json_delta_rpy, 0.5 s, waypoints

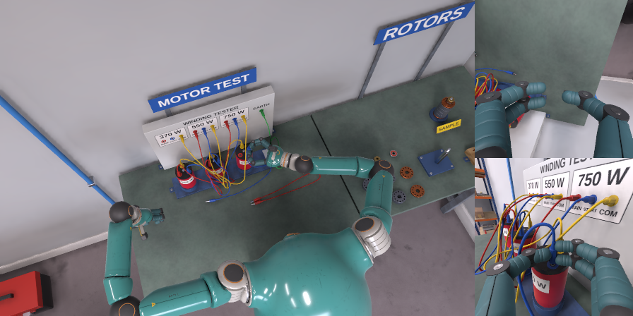R 573 22 175, 63 77 -11, 78 -62 11, 4, tips 0 -12 130, 12 9 131, -12 9 132. L 395 457 193, 10 -20 -98, -1 98 -20, 21, tips 0 20 129, 12 -19 130, -12 -19 130. Base. Camera -91 204 1548, 42 -8 -90, -30 -95 -5

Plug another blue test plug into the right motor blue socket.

{"right": {"position": {"x": 0.4, "y": -0.6, "z": -14.8}, "rotation": {"roll": -0.1, "pitch": 0.1, "yaw": 0.0}, "grip": 0.00, "thumb": {"thumb_x": 0.0, "thumb_y": 21.9, "thumb_z": -17.1}, "index": {"index_x": 0.0, "index_y": -17.8, "index_z": -11.9}, "middle": {"middle_x": 0.0, "middle_y": -20.9, "middle_z": -14.0}}, "left": {"position": {"x": 0.4, "y": 0.0, "z": 0.2}, "thumb": {"thumb_x": 0.0, "thumb_y": -0.1, "thumb_z": 0.0}, "index": {"index_x": 0.0, "index_y": -0.2, "index_z": -0.2}, "middle": {"middle_x": 0.0, "middle_y": -0.3, "middle_z": -0.2}}, "base": {"forward": 0.1, "left": 0.0, "turn_left": 0.0}}
